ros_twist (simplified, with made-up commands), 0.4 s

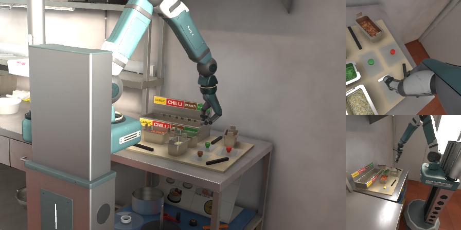R 460 -163 961, -9 50 -86, 37 -79 -49, 0, tips 55 46 116, 21 47 121, 5 40 64. Base. Camera -958 -843 1395, 84 48 -25, 51 -86 5

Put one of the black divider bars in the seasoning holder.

twist: {linear: {x: 0.001, y: -0.147, z: -0.167}, angular: {x: 0.02, y: 0.30, z: 1.00}}
gripper: {position: 0.000}
thumb: {thumb_x: 0.000, thumb_y: 0.000, thumb_z: 0.000}
index: {index_x: 0.000, index_y: 0.000, index_z: 0.000}
middle: {middle_x: 0.000, middle_y: 0.000, middle_z: 0.000}
cmd_vel: {linear: {x: 0.000, y: 0.000}, angular: {z: 0.000}}
